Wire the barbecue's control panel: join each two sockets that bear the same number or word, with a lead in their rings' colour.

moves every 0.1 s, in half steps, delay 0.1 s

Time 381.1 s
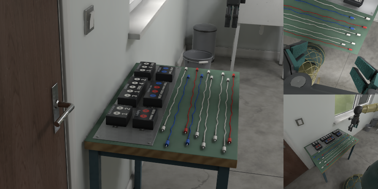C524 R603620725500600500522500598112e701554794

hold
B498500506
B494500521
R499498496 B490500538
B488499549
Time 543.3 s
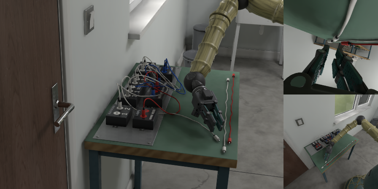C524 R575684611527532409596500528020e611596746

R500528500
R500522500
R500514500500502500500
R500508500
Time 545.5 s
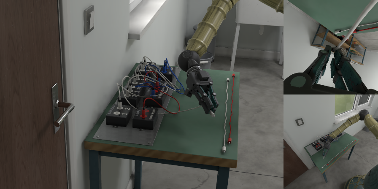C524 R564660613529547417592510538012e617571737

R401440526530476530500
R395458526533476534500
R393476529533478536500
R395488528533478536500
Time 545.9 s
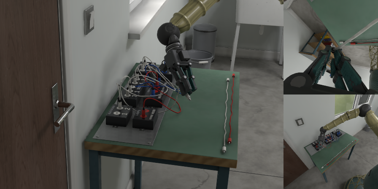C524 R542650620528571436580520557012e617558718

R397494528533476534500
R397496528533476534500
R399498528533476536500e483510422
R401498528533476538500e484514425
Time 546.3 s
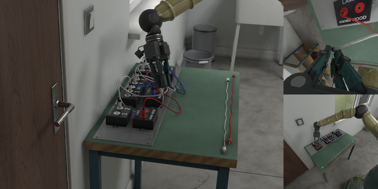C524 R520649626517590459562522575012e613559700

R407500527533476536500e486514427
R411502526533476536500e488514429
R414504524533476536500e491514435
R420508523533476536500e494512442
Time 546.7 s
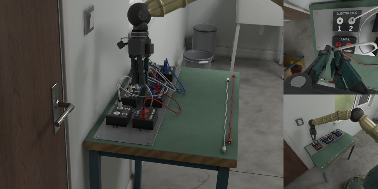C524 R501649632498599483542516589012e610563685

R432520519533476536500e499506448
R450536515531478534500e504500453
R473556508526482529500e507494461
R492572501519486522500e506496467
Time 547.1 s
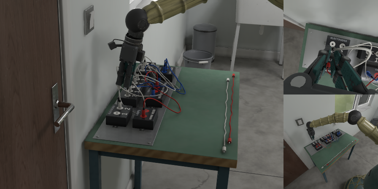C524 R490656635476597502525504597012e610563675

R500578500512492515500e499508476
R502574500e492520485
R500560502502498502500
R502542500
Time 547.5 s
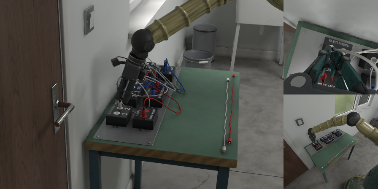C524 R489671635470595507521500598012e609566672

R502520500
hold
hold
hold
R500504500
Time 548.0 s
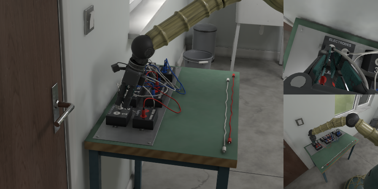C524 R490673635470595507520499598012e609567671

R500506500
R500512500500500502500
R500516500
R500520500
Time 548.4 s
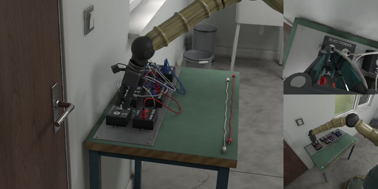C524 R490675635469595507520499598012e608568671

R500522500
R500522500
R500524500
R500528500
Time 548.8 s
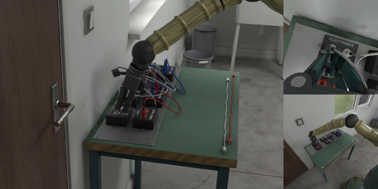C524 R490678635468595507520500598012e608570670

R500526500
R502522500
hold
R502516500
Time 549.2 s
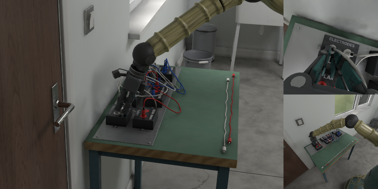C524 R489679635467594507520500598012e608570670

R502512500
R502504500
R502498500
R502496500
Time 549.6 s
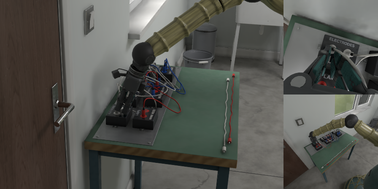C524 R489679635468595507520499598012e608570670

hold
hold
R502498500498500500516
hold
hold
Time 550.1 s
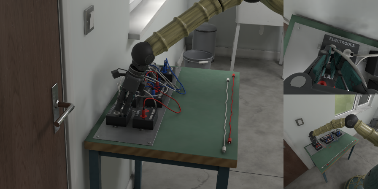C524 R489679635469595506520500598017e608570671

hold
hold
hold
R504482499
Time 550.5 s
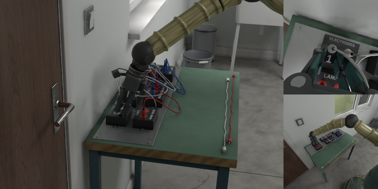C524 R489679635469595506520500598028e608570671

R510460497
R518434496
R522418495500502498500e526450513
R522410495493506495500
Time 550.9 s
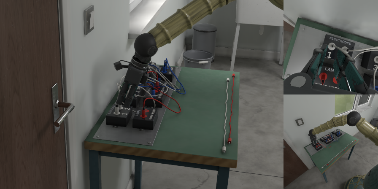C524 R493666634469595506521501598028e612561672

R522414495486512490500
R532432486477520483500
R547456473469526478500
R560474466465528477500
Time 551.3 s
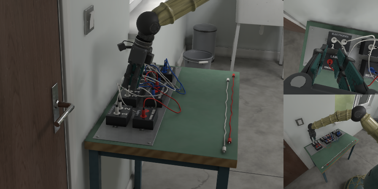C524 R500651631479598495535513593028e616554679

R571486458462530475500
R579492455460530475500
R582494453462530475500e515482567
R588494452462530473500
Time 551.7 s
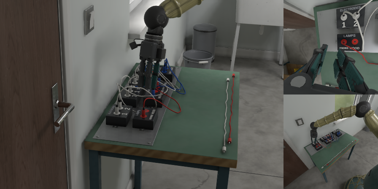C524 R517649621492595471558528577028e619548691

R588494452460532473500
R590494451460532473500
R593494453460530473500
R593496453460530473500
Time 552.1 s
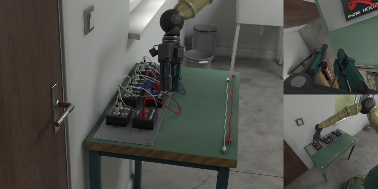C524 R536648611500584446579533551028e623545705

R593496453462530473500
R593496453462530475500
R593500455460530475500
R591508457460530473500
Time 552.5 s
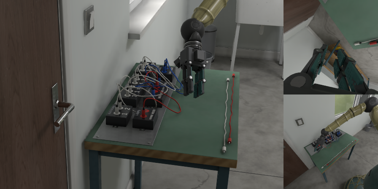C524 R556647601498566425593528523028e625548723

R585520460462530475500
R570530468467526478500
R555538476473522481500
R548542479476518483500
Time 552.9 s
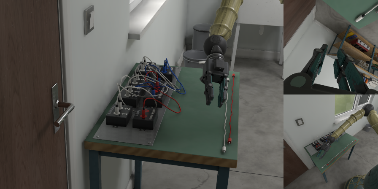C524 R572652594491548412599515498028e620568741

R538548485478516485500
R527554490480514489500
R519558493483514490500
R516562496485512490500
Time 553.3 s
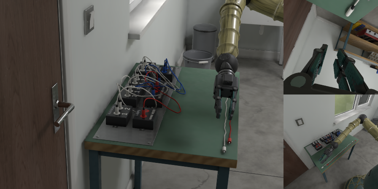C524 R579663591485536408599505486028e614600753

R508572499489508491500
R502576502493506495500
R500560500
R502540500498500500500
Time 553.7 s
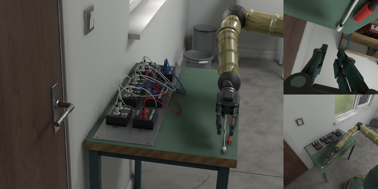C524 R579678591482531407598499481028e613624757

R502518498
hold
hold
R500504500500500500492
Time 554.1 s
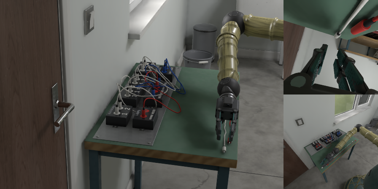C524 R580680591482531407598500481028e613627757

R502512502
R502522502
R502528502
R502530500
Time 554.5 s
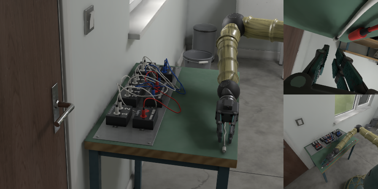C524 R580684591482531407598500481020e614632758

R502528500
R502522500
R500516500
hold
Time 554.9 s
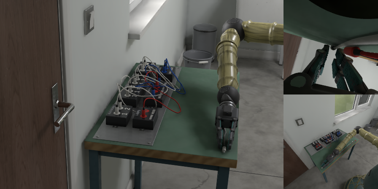C524 R580689591482531407598500481020e614636758

hold
hold
R500500498502500502480
hold
